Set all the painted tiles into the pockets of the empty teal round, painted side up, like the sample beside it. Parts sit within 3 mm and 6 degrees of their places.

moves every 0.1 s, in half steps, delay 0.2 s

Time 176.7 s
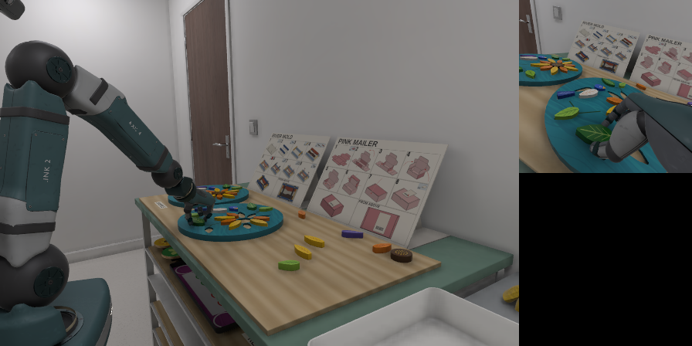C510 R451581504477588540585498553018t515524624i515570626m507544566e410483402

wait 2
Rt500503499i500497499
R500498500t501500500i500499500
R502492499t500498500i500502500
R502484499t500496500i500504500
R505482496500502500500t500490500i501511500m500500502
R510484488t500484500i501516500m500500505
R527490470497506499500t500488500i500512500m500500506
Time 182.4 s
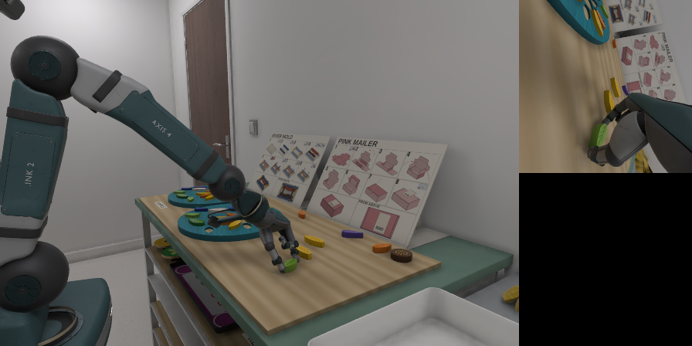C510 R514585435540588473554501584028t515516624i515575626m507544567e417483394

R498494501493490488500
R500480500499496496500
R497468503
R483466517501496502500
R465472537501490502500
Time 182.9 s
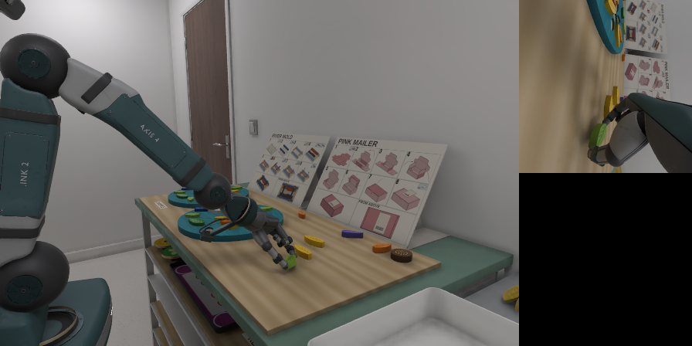C510 R514582435558577473541502591028t515516624i515575626m507544567e414482393

R442482561501482504500
R423492578502478506500
R408498597502472506500
R396500610502466506500
R388500617501464508500
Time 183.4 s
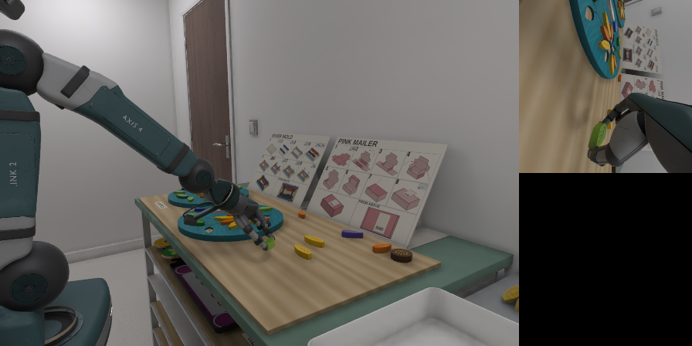C510 R498577452559579484524502597028t515516624i515575626m507544567e405481389

R386500618501464508500
R391500614502466506500
R397500605502468506500
R412502589500474506500
R431502571501480504500
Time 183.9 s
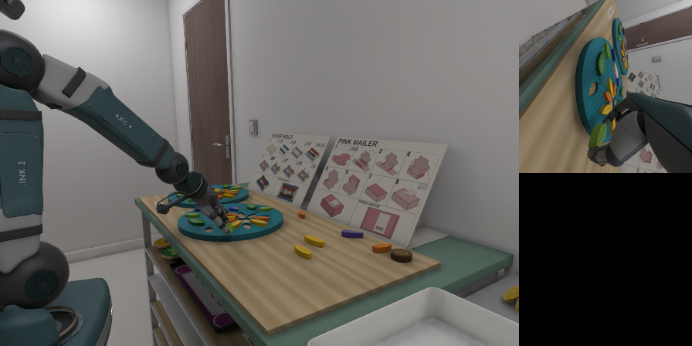C510 R473577478558582500496502600028t515516624i515575626m507544567e404481390

R455504545501488504500
R475504524501494502500
R486504509
R493502505
hold
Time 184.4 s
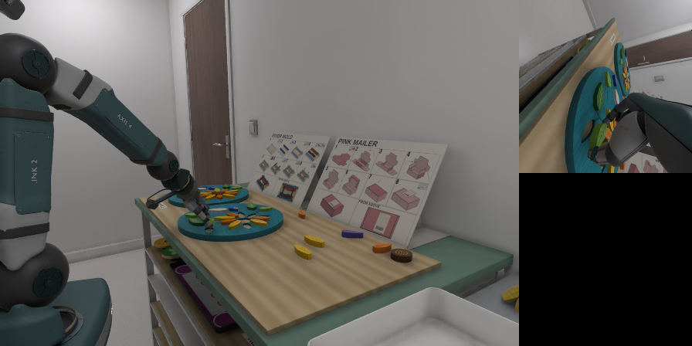C510 R461578491555583508484502599028t515516624i515575626m507544567e406482394

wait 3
R500500500500500500500
hold
hold
R499502498501498497500
R497504497503498497500
R495508498503498497500
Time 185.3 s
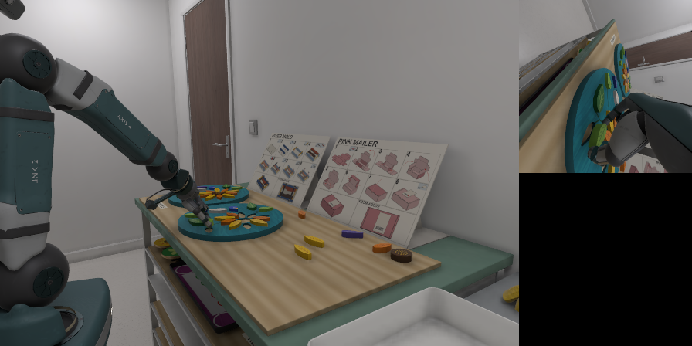C510 R460578492555583508483501599028t515516624i515575626m507544567e406482395

R497510499
R500514500
R500514500
R500512500
R500508500
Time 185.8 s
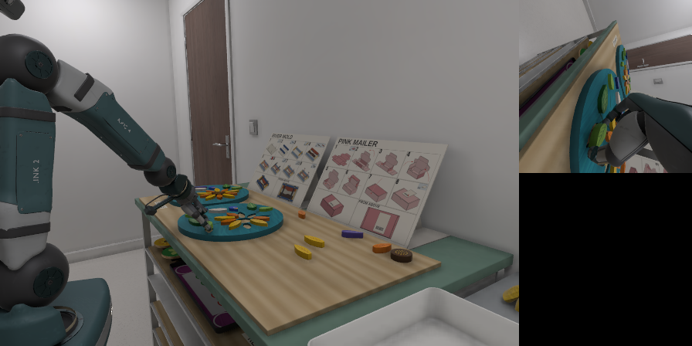C510 R460581491557582510482500598028t515516624i515575626m507544567e406482395

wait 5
R500500500t500503500i500497500
Rt501500500i500499500
R500498500t500498500i500502500
R500496500t500496500i500504500
R500488500t500494500i500508500m500500502
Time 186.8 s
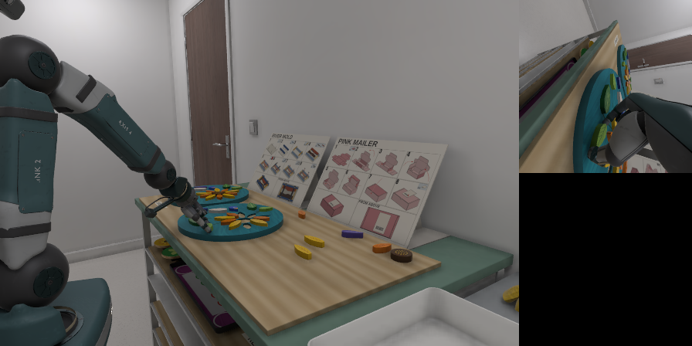C510 R460582491557582510482500598029t515515624i515575626m507544567e407482396

R500480500t500496500i500506500m500500504
R500474500t500499500m500500506
R500476500
R502486499i500499500m500500503
R502494499
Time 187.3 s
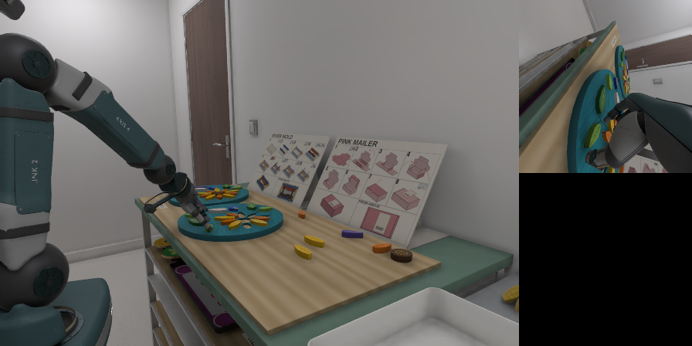C510 R460578491557582510482500598038t515510624i515583626m507543571e406482394

Rm500500501
hold
hold
R515500490498508507500t500488500i500513500
R536498476495520515500t500487500
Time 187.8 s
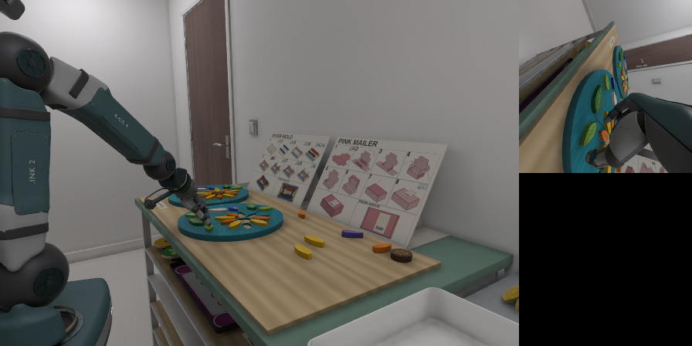C510 R460576491557582510482500598037t515511624i515582626m507544574e405482393

R564498459491538527500
R589496441490554536500
R614498423491568540500
R631498410496578540500
R640498400500582539500
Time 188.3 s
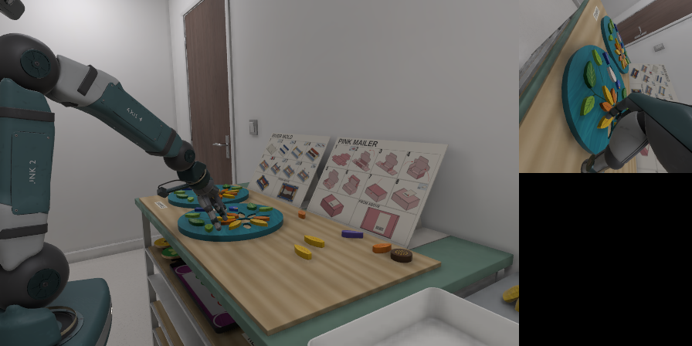C510 R474576481537592489514506599056t515498624i515595626m507544574e407482395

R644498394501584536500
R638500394503580531500
R626502399505574526500
R606502413505560519500
R583502430505546513500
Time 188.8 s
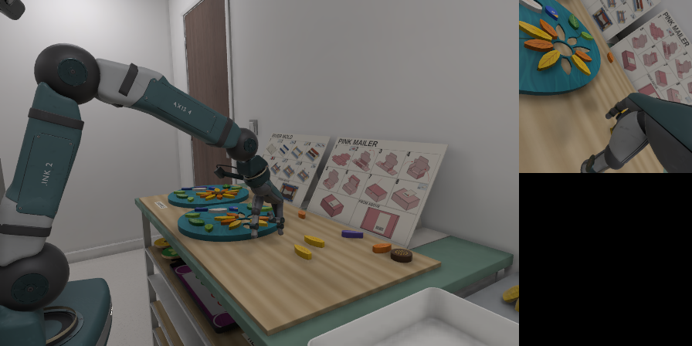C510 R507576456491598480573520566056t515498624i515595626m507544574e422485401

R553506452505528507500
R526506473503514501500
hold
R502502495500500500500
hold
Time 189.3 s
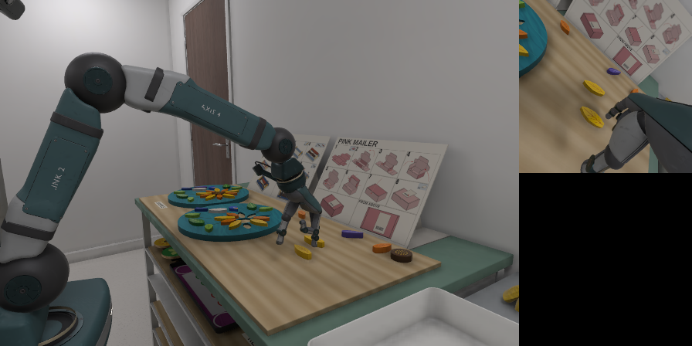C510 R521577444478597488587525542056t515498624i515595626m507544574e433488401

hold
hold
R499502498t500497500i500503499
R499506496502502499500
R499514496501502497500
R499520496
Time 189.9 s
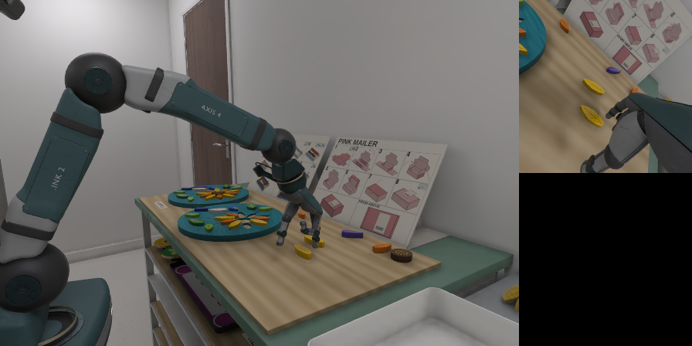C510 R521578444478597488587525542058t515496624i515596625m507544574e433488401

R499522498
R497518497
R485510493
R472502487
R463500488
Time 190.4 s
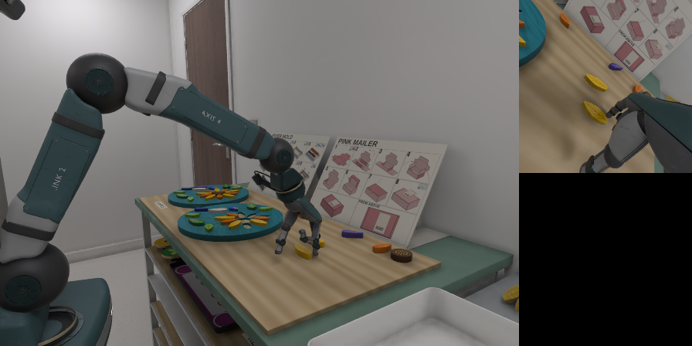C510 R520582443478597488588524541061t515495624i515598625m507544574e434489401

R460500491500498500500
R461500498500496500500
R462498502500496500500
R464500507500494500500
R464500513498492501500
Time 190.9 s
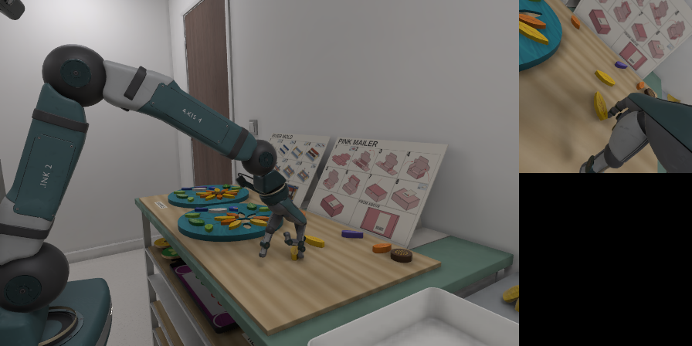C510 R510582441479597488587524543061t515495624i515598625m507544574e425485398

R467500519499492503500
R470500522501492502500
R473498525500492500500
R476498526500492500500
R486490518
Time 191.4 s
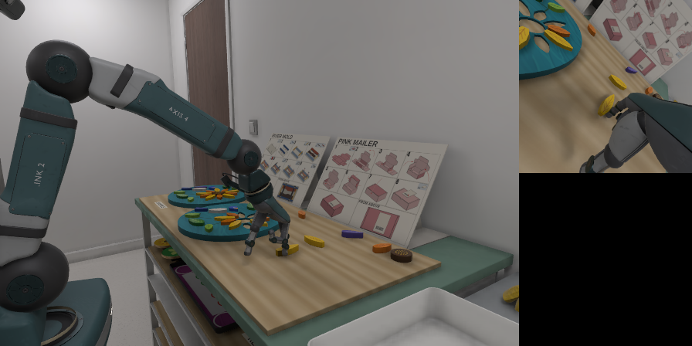C510 R502582445480597486584524549061t515495624i515598625m507544574e421484397

R495480508
R502470506502502499500
R507468508506506498500
R521476516511516496500
R533486524519526493500
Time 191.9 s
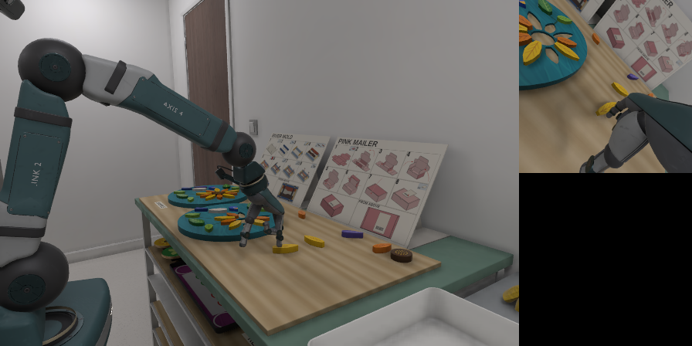C510 R500578448481597487583523550061t515495624i515598625m507544574e418484397

R541496529526532490500
R541500529529534487500
R538510526528530489500
R529520521524524491500
R518522514517514494500
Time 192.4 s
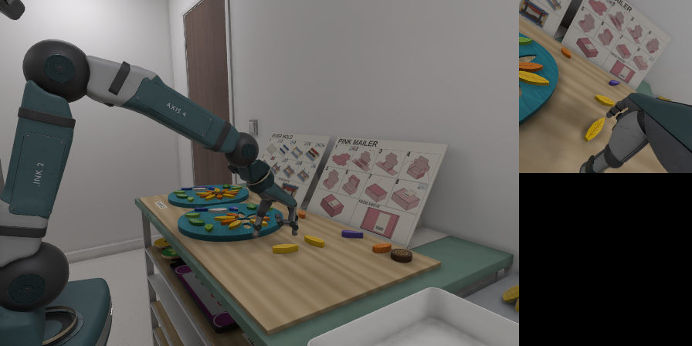C510 R509575456488599511595508531061t515495624i515598625m507544574e420484398

R508518505507506495500
hold
hold
R500500500500500500500
hold
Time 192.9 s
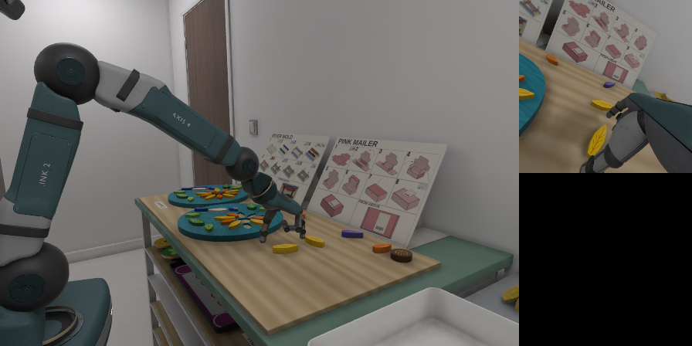C510 R513580459493597522597502522061t515495624i515598625m507544574e423485399

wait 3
R503502497504506500500t500506500i500493500
R507508495507512502500
R509516496509512501500t500505500i500493500
R507522497507510502500t500505500i500493500
R503522497t500505500i500493501
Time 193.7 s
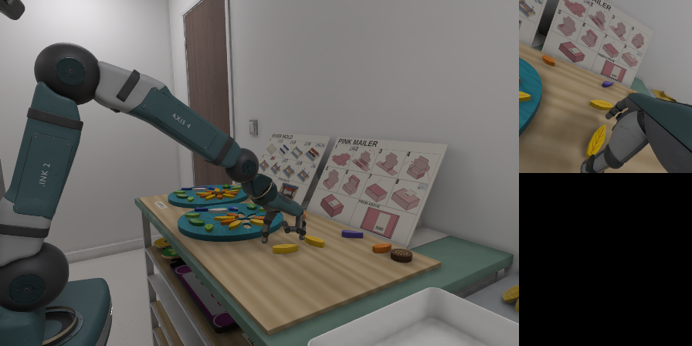C510 R514580459494597525598502518053t515500624i515592625m507544574e423485399

R501518497t500505500i500493500
Rt500505500i500494500
Rt500500501i500495500
Rt500504500i501497500
Rt500506500i501496500m500500497
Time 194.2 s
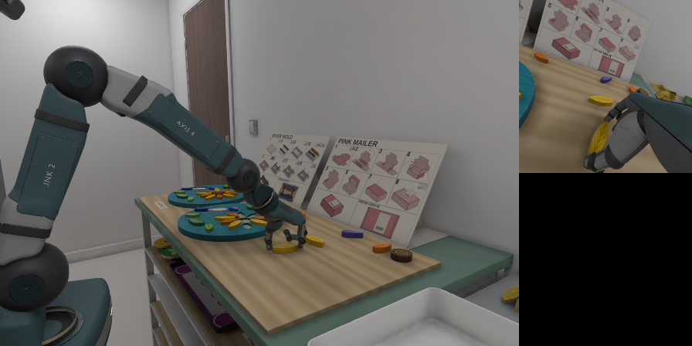C510 R515585458494596528599502514043t515505624i515583625m507544574e426486400

Rt500507500
Rt500506500i500495500m500500497
Rm500500497
Rm500500497
hold
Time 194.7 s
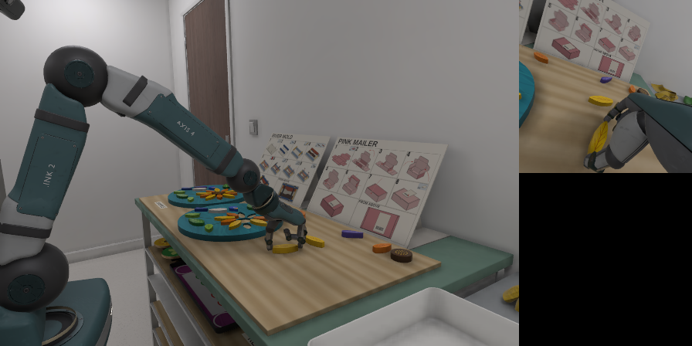C510 R515585458494596528599502514042t515506624i515583625m507544571e426486400

R500492500502500499500m500500497
R500480500
R499468503
R496462512500498500500
R490464536500492500500
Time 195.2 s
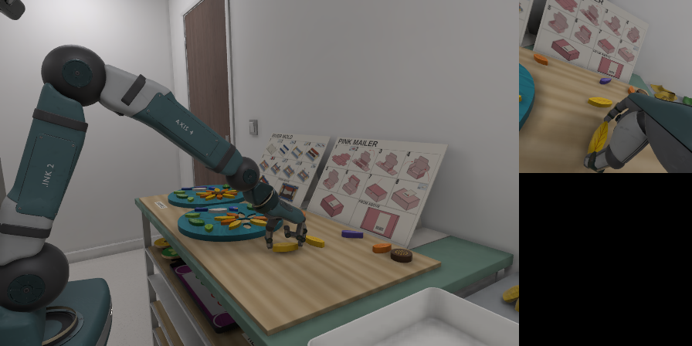C510 R515582458495596528599501514042t515506624i515583625m507544566e424485399

R484472566500486500500
R477484598500480500500
R471494620500476500500
R466498637500474500500
R465500644502474499500
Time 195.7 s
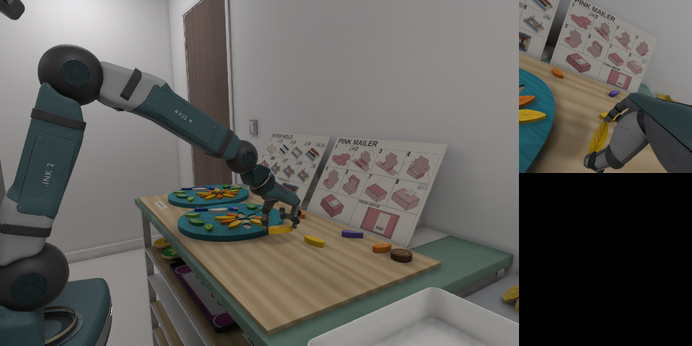C510 R512575471492596528597501523042t515506624i515583625m507544566e423485402

R464500642502476499500
R466500630503480501500
R469502610503484501500
R477506586502488499500
R484510553502492499500
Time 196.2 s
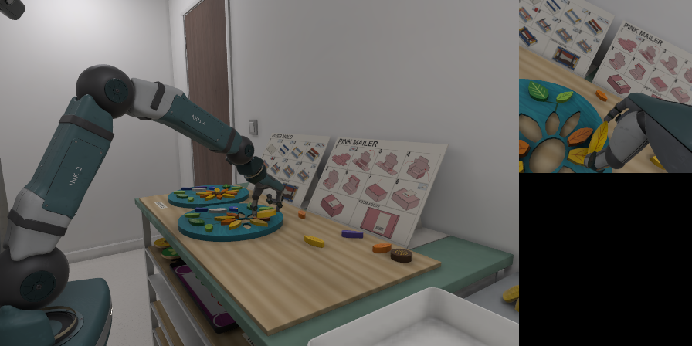C510 R503575506486596525590502544042t515506624i515583625m507544566e430492417

R492510524
R497504508
hold
hold
hold
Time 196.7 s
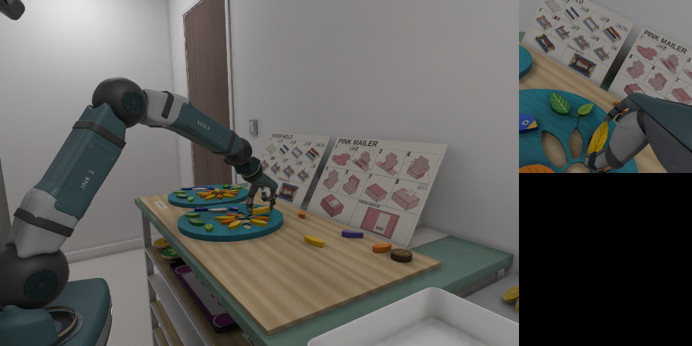C510 R500577519485596525587501549042t515506624i515583625m507544566e432496424

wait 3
R502502499
R503504501498500501500
R503510501
R503514501
R500516500
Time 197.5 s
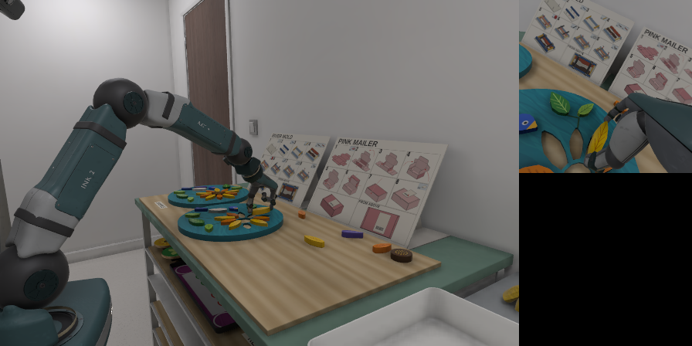C510 R500578519484596524587502549042t515506624i515583625m507544566e433496425

R500514500
R500512500
R500508500
hold
hold
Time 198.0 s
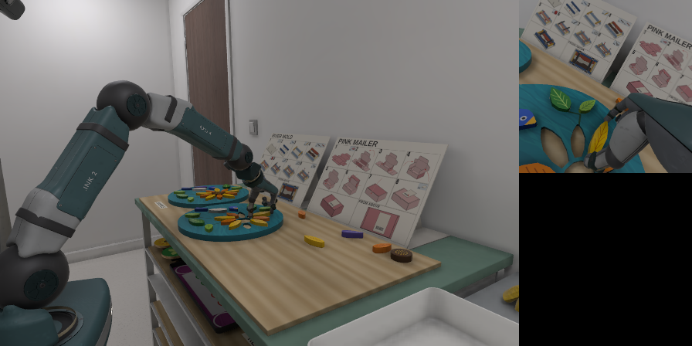C510 R500581519484596524587502549042t515506624i515583625m507544566e433497426

hold
Rt501505500
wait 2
Rt500503500i500497500
R502498499t499500500i500500501
Rt500498500i500502500
R499496498t500496500i500504500
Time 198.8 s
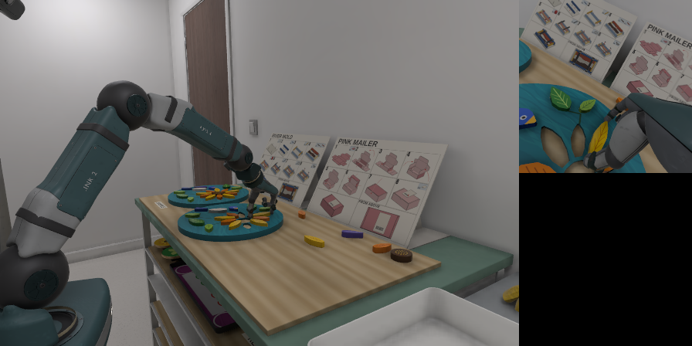C510 R500582519484596524587502549042t515506624i515583625m507544566e433497426

R499490498t500495500i500504499
R500484500t500497500i500506500m500500501
R505482496t499500500m500500504
R513484489499500498500t500501500m500500506
R532490473497502497500m500500506
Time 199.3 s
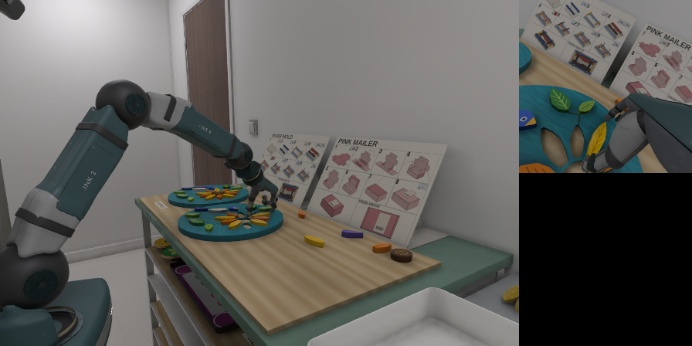C510 R500580519484596524587502549050t515501624i515589625m507544566e433497425

R555496453495506498500
R576498435492508497500m500500502
R594498420492510497500
R610498407490510495500
R622500398490512495500m500500501
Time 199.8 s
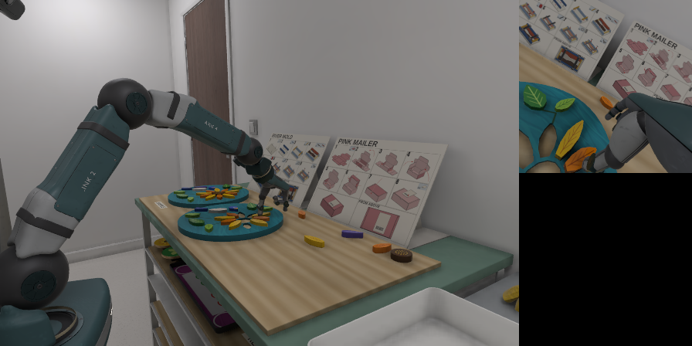C510 R511577510487597521589502546050t515502624i515592626m507543573e436497422

R627500390490512495500
R629498389489512493500
R629498389490510495500
R624500393490510495500
R612500402490508495500
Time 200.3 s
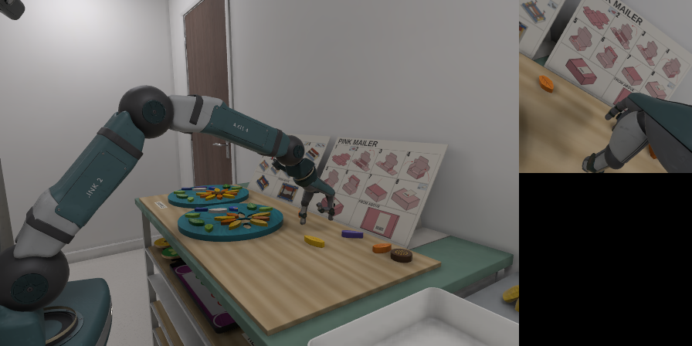C510 R542577483493599513593502536050t515502624i515592626m507543574e449501417

R598500414492506497500
R580504429494504496500
R561508447495504498500
R535510468
R516512485
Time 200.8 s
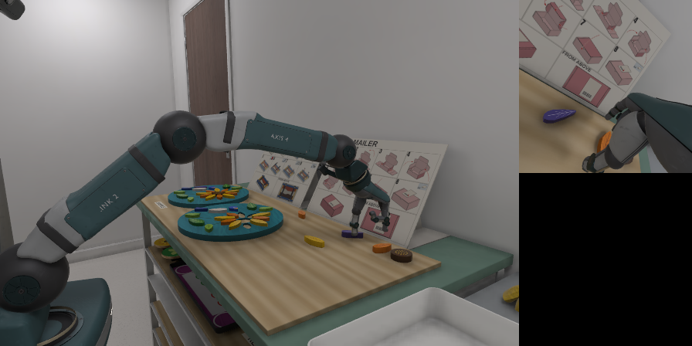C510 R570577460496600505596502529050t515502624i515592626m507543574e464514412

R504506494499500498500
R501502497
hold
hold
hold
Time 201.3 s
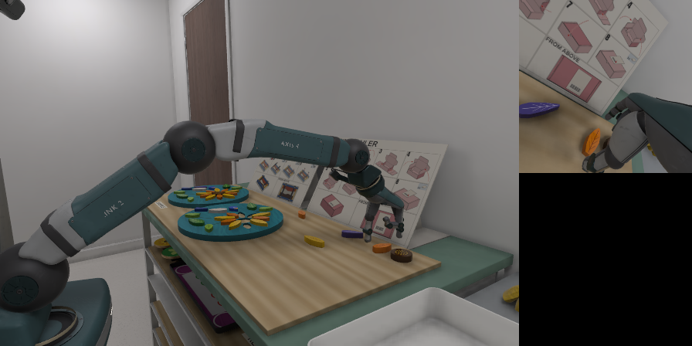C510 R575579456497600504596502529050t515502624i515592626m507543574e467517411

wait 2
R500510500t500505500i500496500
R499520498
R497526499i500496500
R497522499t500504500i500496500
R497514499t500504500i500496500
R500506500t500504500i500496500
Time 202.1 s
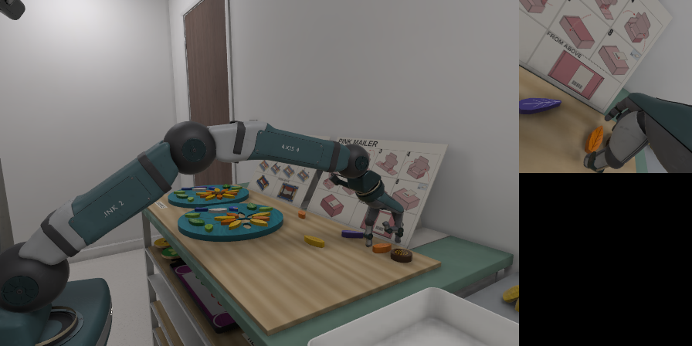C510 R575583455497600504596502529044t515507624i515587626m507543574e468517411

Rt500504500i500496500
Rt500504500i500496500
Ri500495500
Rt500503500i500495500
Rt500503500i500495500
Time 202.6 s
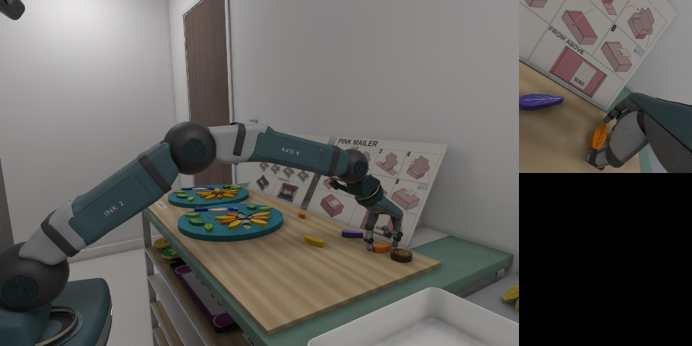C510 R575585455497600504596502529036t515512624i515582626m507543574e468518411

Rt500504500i500494500
Rt500499500i500499500
Rt501504499i501496499m500500499
R500500500498498501500t501505499i501495499m500500497
R501500502493490498500t500507499i500494499
R501498502487478494500t500506500m500500497
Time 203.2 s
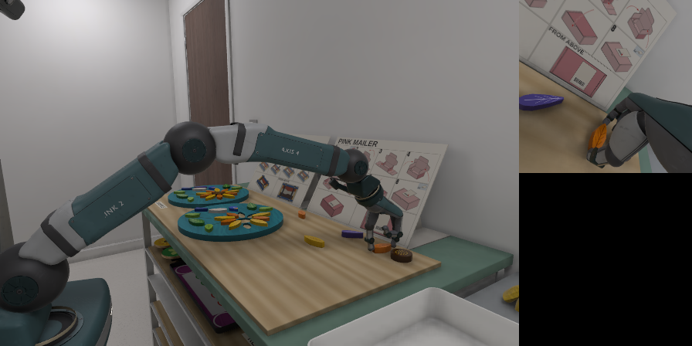C510 R575585455497600504596502529031t515514624i515576626m507543574e468518411

R498500505479466491500m500500497
R496500506474458488500i501495500m500500497
R496502506475460486500m500500497
R497500503481468488500
R498494501489482493500
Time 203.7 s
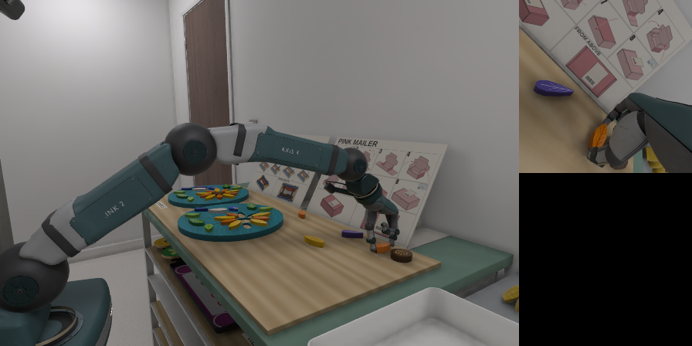C510 R575585456504599489587502550030t515515624i514576625m507544569e468518412

R498486501497494497500i501494499m500501498
R498472501
R493460505
R480460516501498502500
R461468532501494502500
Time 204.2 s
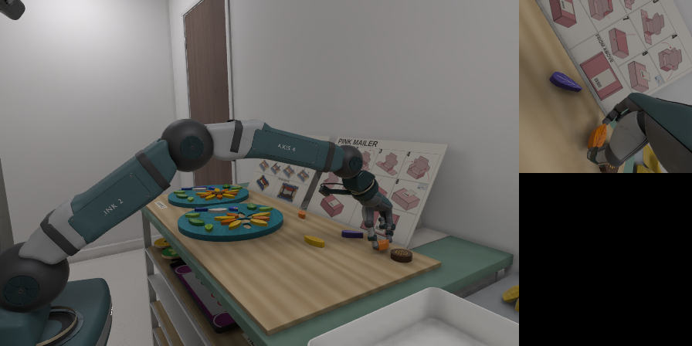C510 R574582456513597481578502562030t515515624i515576625m507544566e466516413

R438482551501492502500
R419492567503490501500
R402498580503486503500
R389498591503484503500
R378500602503480503500
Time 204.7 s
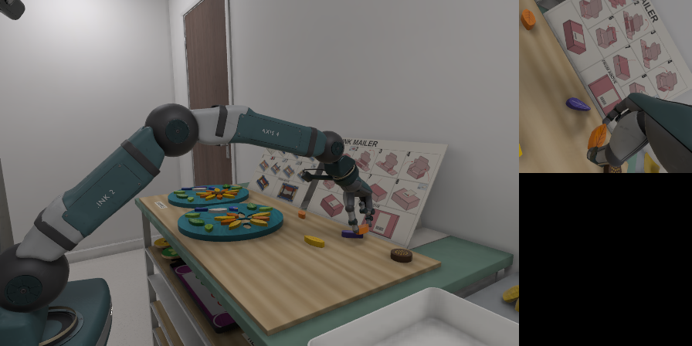C510 R562575466513598483575502567030t515515624i516576625m507545566e458508415

R371500606501480504500
R368500610502478506500
R366500610502478506500
R370500607504478505500
R378500602503478503500
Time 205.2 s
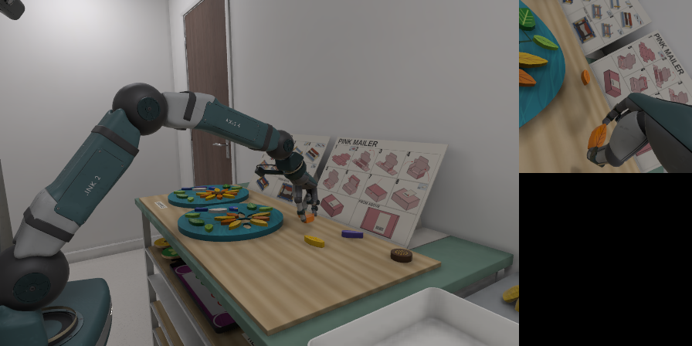C510 R530575492513598488561502579030t515515624i516576625m507545566e442499420

R390500593501480504500
R403500582501484504500
R420504567501488504500
R440506551501490504500
R465508531501494502500
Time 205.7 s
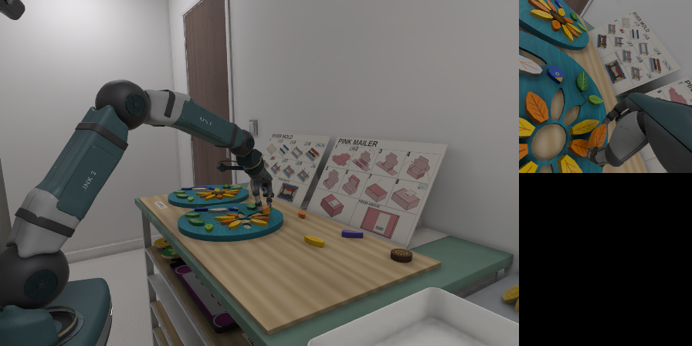C510 R500575516512599492546502589030t515515624i516576625m507545566e432497426

R482510513
R493508505
hold
hold
hold
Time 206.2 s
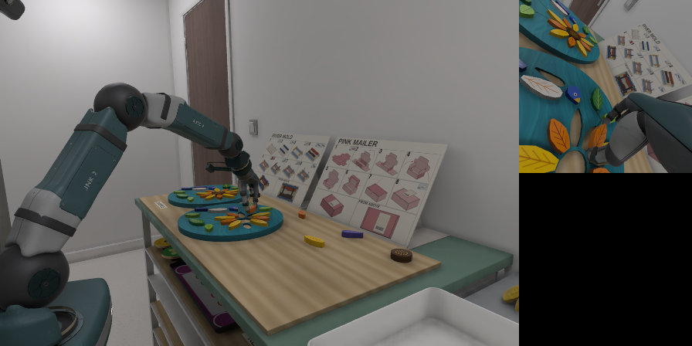C510 R492577524511599493541502591030t515515624i516576625m507545566e430498429

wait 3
R500500500
R499504503502500499500
R499508503
R500512500
R500514500
R500514500
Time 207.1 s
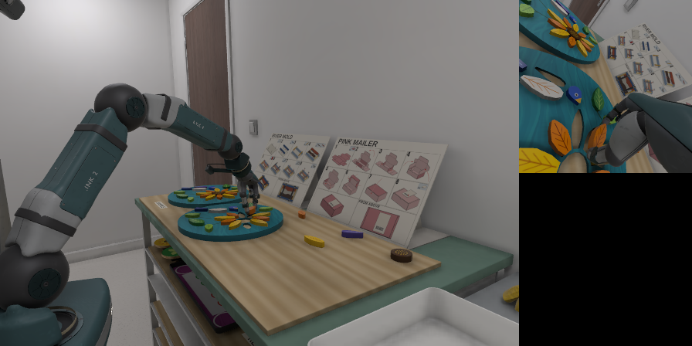C510 R491578524511599494541501591030t515515624i516576625m507545566e430498430

R500512500t502505499i500495499
R500508500
hold
R500502500
hold
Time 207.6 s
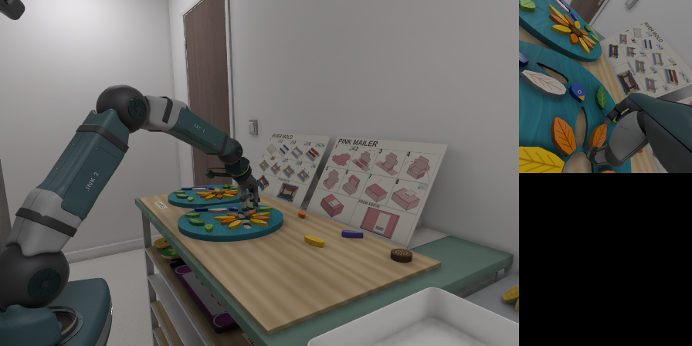C510 R491581524511599494541501591031t517514624i515575625m507545566e431499430

Rt499506500
hold
hold
R500498500t500503500i500498500
Rt501500500i500499500
R500496500t501498500i500502500
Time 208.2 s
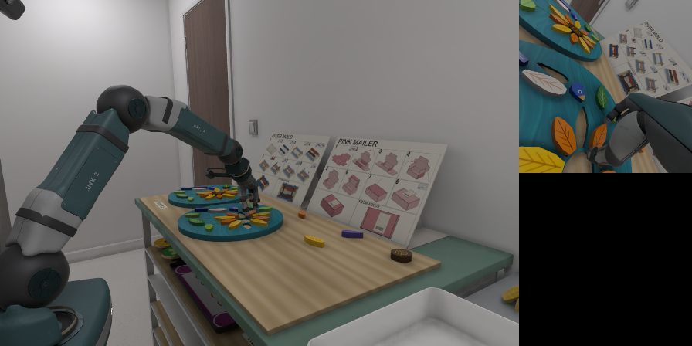C510 R491582524511599494541501591031t516514624i515576625m507545566e431499430

R500496500t501496500i500504500
R500488500t500495500i500505500
R499480498t500497500i500505500m500500501
R499474498t499499500m500499504
R502476499i500502500m500500506
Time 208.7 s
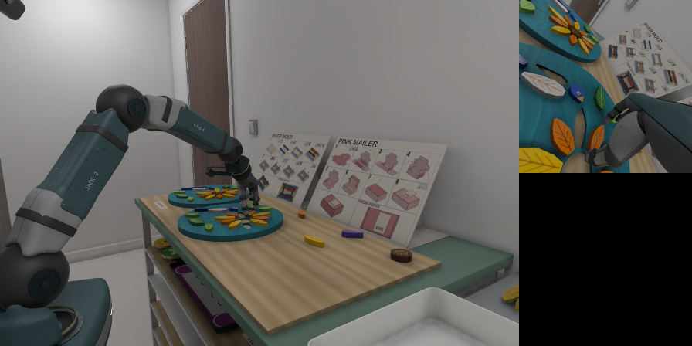C510 R491580524511599494541501591037t516510624i515580625m507545566e431499430

R502486499t499501500m500500506
R500496500m500500504
hold
R500500500m500500501
hold
hold
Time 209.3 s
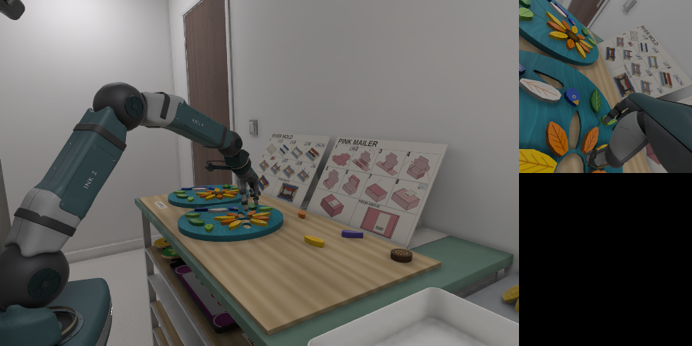C510 R491576524511599494541501591038t515510624i515583625m507544573e430498429

R511500489500502500500t500498500i500503500
R526500477500504500500
R546500459499508498500t500498500
R564500444499510496500
R585498425499514496500
R599498411496516495500
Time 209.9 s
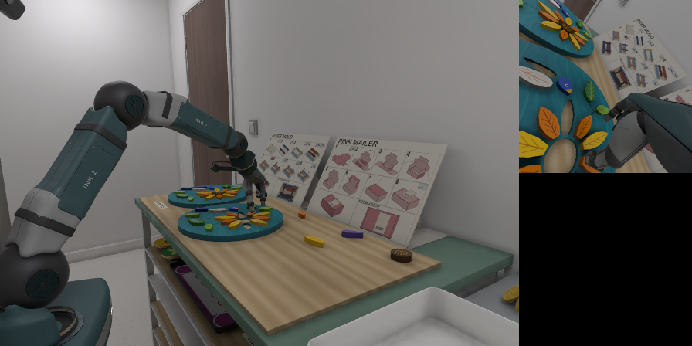C510 R499576518511599493545501589041t515509624i515585625m507544574e431497427

R615500397496518495500
R623502389496520495500
R631502382495520493500
R634500381495520493500
R637500377493518494500
